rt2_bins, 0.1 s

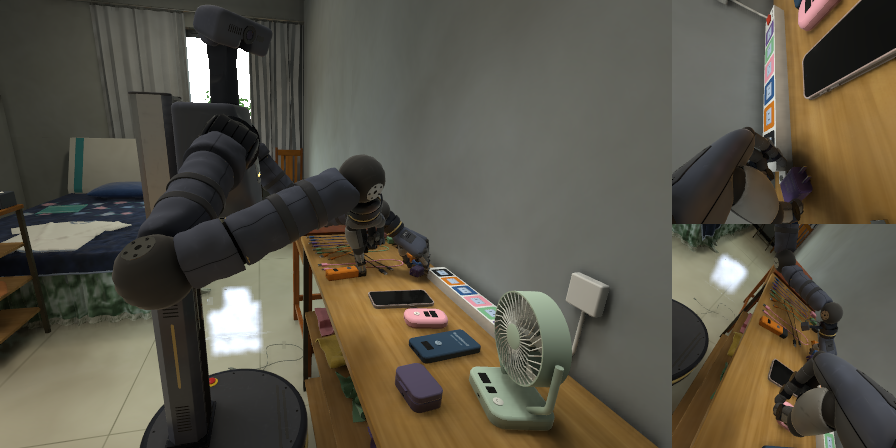R 327 -353 177, 16 0 -99, 22 97 3, 0, tips 14 42 123, 17 54 126, 6 44 68, -10 41 60, -21 40 54. L 603 -60 30, 42 28 -86, -56 83 1, 27, tips 15 -18 125, 15 -76 125, 6 -43 74, -10 -40 66, -22 -39 60. Base. Camera 139 -950 442, 21 94 -28, 98 -21 3

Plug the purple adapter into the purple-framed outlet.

0 128 128 128 128 128 128 255 128 128 128 128 128 128 128 128 128 128 128 128 128 128 128 128 128 125 128 128 128 183 128 128 128 128 128 128 128 128 128 128 128 128 128 128 128 128 128 128
